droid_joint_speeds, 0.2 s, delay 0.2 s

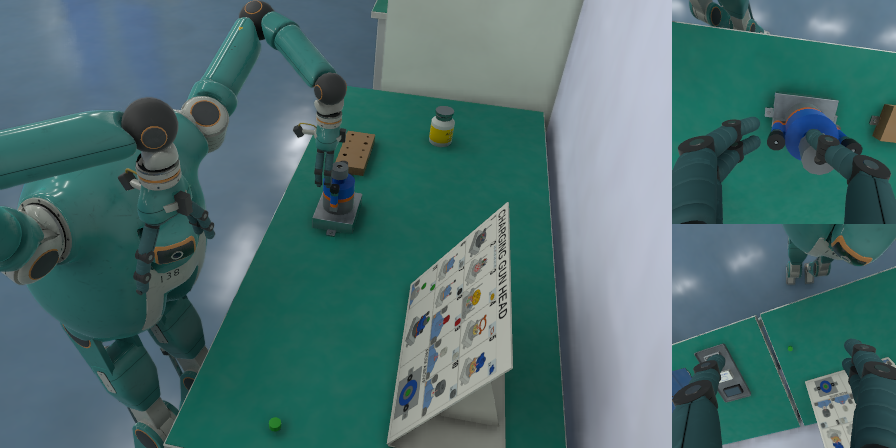R joints -6 147 55 101 -34 95 139, 322 -188 395, 0 0 -100, 0 100 0, 126, tips 0 -75 146, 12 74 147, -12 74 147. L joints 75 125 -64 134 112 -77 -42, 267 412 165, -2 -1 -100, -34 94 0, 50, tips 0 33 145, 12 -34 146, -12 -34 146. Torso joints 467. Base. Camera 867 -711 1067, -35 69 -64, 88 47 3

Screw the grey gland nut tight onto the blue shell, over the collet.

[0.00, 0.00, 0.00, 0.00, 0.00, 0.00, 0.00, 0.00, 0.000, 0.000, 0.000, 0.000, 0.000, 0.000, 0.000, 0.000, 0.000, -0.05, -0.04, -0.06, -0.26, -0.01, 0.00, -0.24, 0.56, 0.000, 0.000, 0.000, 0.000, 0.000, 0.000, 0.000, 0.000, 0.000, 0.000, 0.000, 0.000, 0.00]
